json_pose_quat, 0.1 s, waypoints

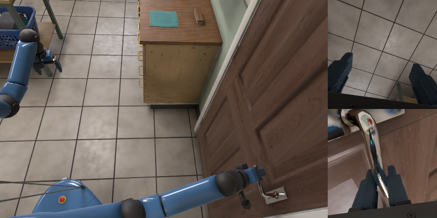R 753 -602 1016, 77 -41 -48, -35 35 -87, 20. L 506 497 936, 3 2 -100, -82 58 -2, 94. Camera 298 -421 1828, 43 30 -85, 66 -74 7
{"right": {"position": [0.753, -0.602, 1.016], "rotation": [0.293, -0.388, 0.768, -0.417], "gripper": 0.020}, "left": {"position": [0.506, 0.497, 0.936], "rotation": [0.020, -0.460, 0.888, 0.001], "gripper": 0.094}}

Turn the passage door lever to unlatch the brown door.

{"right": {"position": [0.753, -0.602, 1.011], "rotation": [0.281, -0.395, 0.767, -0.419], "gripper": 0.000}, "left": {"position": [0.506, 0.496, 0.936], "rotation": [0.020, -0.453, 0.891, 0.001]}}
